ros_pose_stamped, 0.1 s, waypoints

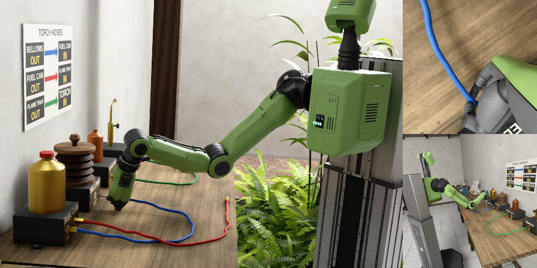R 563 -425 27, -8 -80 -59, 41 52 -75, 0, tips 18 36 106, 18 57 108, 7 45 63, -10 43 56. Base. Camera 1266 889 558, -60 -77 -21, -79 60 6
pose: {position: {x: 0.5634, y: -0.4246, z: 0.0269}, orientation: {x: 0.204, y: 0.869, z: -0.447, w: 0.058}}
gripper: {position: 0.0003}
thumb: {thumb_x: 0.0175, thumb_y: 0.0355, thumb_z: 0.1062}
index: {index_x: 0.0184, index_y: 0.0568, index_z: 0.1082}
middle: {middle_x: 0.0068, middle_y: 0.0449, middle_z: 0.0627}
ring: {ring_x: -0.0099, ring_y: 0.0431, ring_z: 0.0558}
base: {forward: 0.0000, left: 0.0000, turn_left: 0.000}

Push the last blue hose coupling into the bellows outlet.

pose: {position: {x: 0.5641, y: -0.4262, z: 0.0278}, orientation: {x: 0.203, y: 0.870, z: -0.446, w: 0.047}}
gripper: {position: 0.0000}
thumb: {thumb_x: 0.0182, thumb_y: 0.0421, thumb_z: 0.1038}
index: {index_x: 0.0195, index_y: 0.0504, index_z: 0.1049}
ring: {ring_x: -0.0099, ring_y: 0.0423, ring_z: 0.0562}
base: {forward: -0.0001, left: 0.0000, turn_left: 0.000}
